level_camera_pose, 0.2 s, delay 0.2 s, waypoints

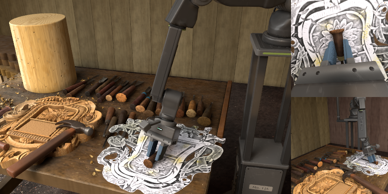R 10 592 723, -32 88 -35, -84 -9 54, 20. Camera 614, -2 47 88, 100 4 0
R503648431468588465416491554020

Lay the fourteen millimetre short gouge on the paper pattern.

R503648431468588465416491553034
